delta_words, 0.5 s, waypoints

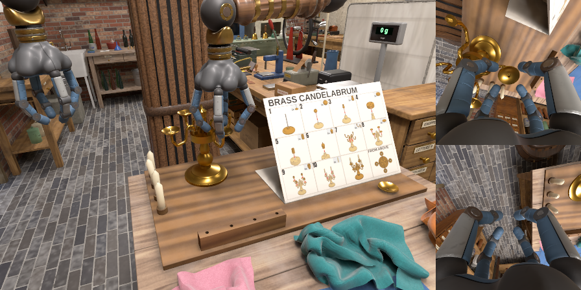R -431 230 688, 0 100 0, 81 0 -58, 40, tips 0 -30 179, 30 0 179, 0 30 179, -30 0 179. L 0 290 709, 0 100 0, 99 0 -12, 64, tips 0 42 179, 42 0 179, 0 -42 179, -41 0 179. Base. Camera 515, -2 44 90, 100 4 0

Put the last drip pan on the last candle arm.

R right 0 open 1i500500500m500500500r500500500 L right 10 up 29 near 5 tipaway 0 close 1t500500500i500500500m499500500r499500500 B500500500
